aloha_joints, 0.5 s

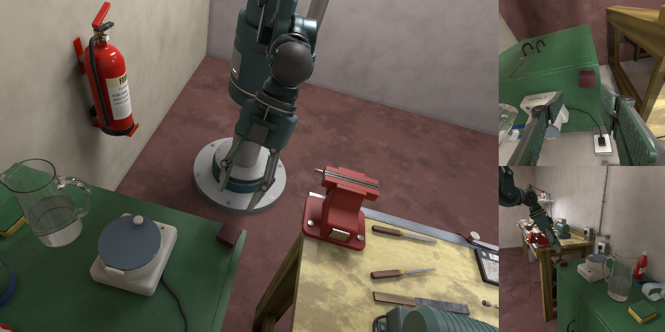R joints -72 31 154 -12 66 27, 317 714 878, 30 33 -90, -74 67 0, 73. Torso joints 181. Camera 510 1117 1465, -30 -60 -74, -95 26 17
[-1.262, 0.535, 2.680, -0.207, 1.156, 0.471, 0.45, 0.181]

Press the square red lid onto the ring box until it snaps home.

[-1.263, 0.530, 2.681, -0.211, 1.153, 0.472, 0.45, 0.181]
